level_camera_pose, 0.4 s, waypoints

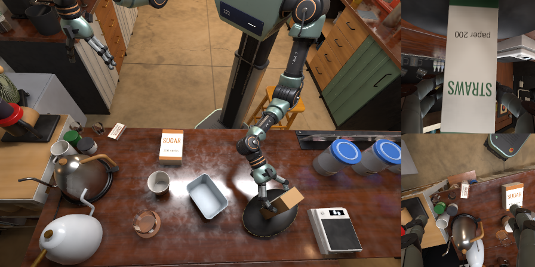R -357 462 578, 2 99 -10, 99 -4 -15, 126, tips 0 -75 146, 12 74 147, -12 74 147. L 332 708 162, 49 33 -81, 85 0 52, 66, tips 0 44 145, 12 -39 147, -12 -40 147. Camera 847, 5 84 53, 100 -6 0
R411615395502599490599496485126t500500500i500500500m500500500 L583677291549533419585500552066t500500500i500500500m500500500

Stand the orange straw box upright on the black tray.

R411615394 L583678291549534420585500552085t500510500i500488500m500489500
